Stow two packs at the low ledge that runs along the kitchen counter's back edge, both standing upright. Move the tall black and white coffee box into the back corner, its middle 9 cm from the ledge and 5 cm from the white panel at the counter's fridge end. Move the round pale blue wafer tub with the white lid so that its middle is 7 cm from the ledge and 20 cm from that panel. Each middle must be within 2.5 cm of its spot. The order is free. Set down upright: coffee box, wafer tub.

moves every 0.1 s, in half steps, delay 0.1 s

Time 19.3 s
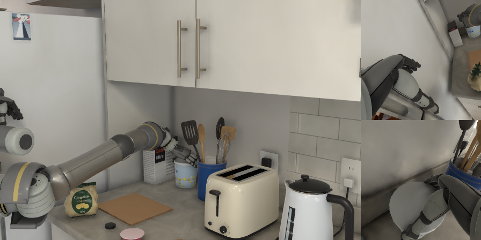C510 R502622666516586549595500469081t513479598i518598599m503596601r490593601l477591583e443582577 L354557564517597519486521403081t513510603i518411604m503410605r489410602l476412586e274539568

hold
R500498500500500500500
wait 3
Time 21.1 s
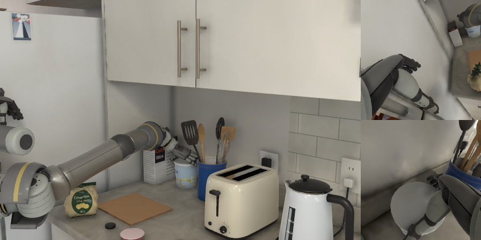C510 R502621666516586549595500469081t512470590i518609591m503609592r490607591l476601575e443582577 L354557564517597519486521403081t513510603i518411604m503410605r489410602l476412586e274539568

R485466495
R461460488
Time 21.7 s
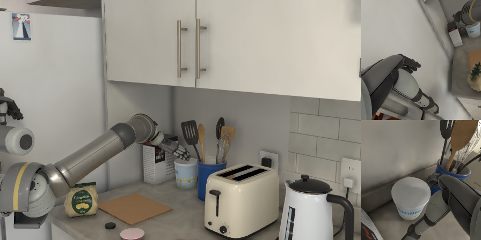C510 R483614658516586549595499469081t513471592i518607593m503608594r490608590l475603572e447568565 L354557564517597519486521403081t513510603i518411604m503410605r489410602l476412586e274539568

R409506453
R415506456
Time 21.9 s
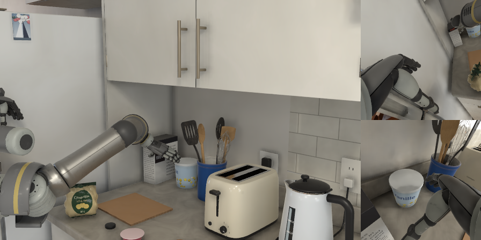C510 R473615653516586549595499470081t513471592i518607593m503608594r490608590l475603572e449565560 L354557564517597519486521403081t513510603i518411604m503410605r489410602l476412586e274539568

R428506460
R446504469
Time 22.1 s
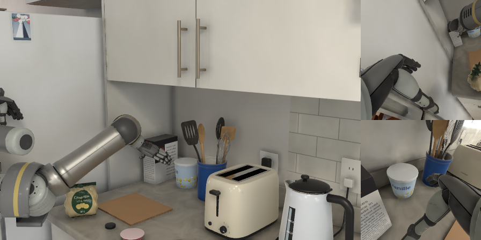C510 R465615648516586549595499469081t513471592i518607593m503608594r490608590l475603572e449563558 L354557564517597519486521403081t513510603i518411604m503410605r489410602l476412586e274539568

R469502482
R487500494
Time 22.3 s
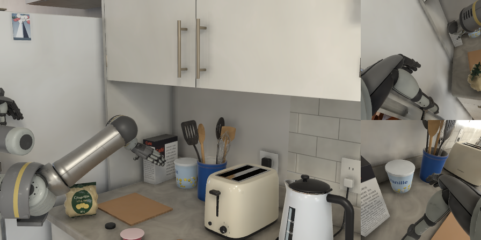C510 R461615646516586549595499469081t513471592i518607593m503608594r490608590l475603572e449562556 L354557564517597519486521403081t513510603i518411604m503410605r489410602l476412586e274539568

hold
hold
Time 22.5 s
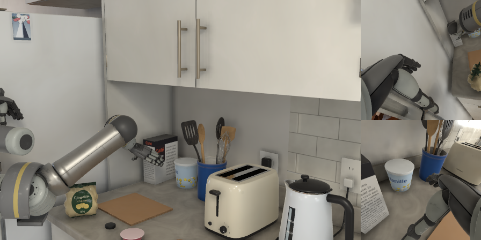C510 R461615646516586549595500469081t513471592i518607593m503608594r490608590l475603572e449562556 L354557564517597519486521403081t513510603i518411604m503410605r489410602l476412586e274539568

R500500500502500501500
hold
hold
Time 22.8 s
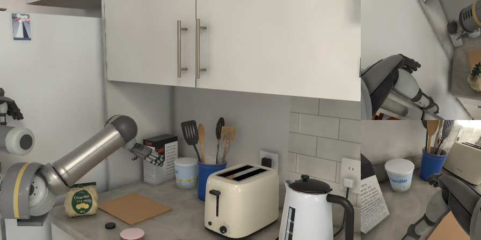C510 R460615646516586549595500469081t513471592i518607593m503608594r490608590l475603572e449562556 L354557564517597519486521403081t513510603i518411604m503410605r489410602l476412586e274538568

hold
hold
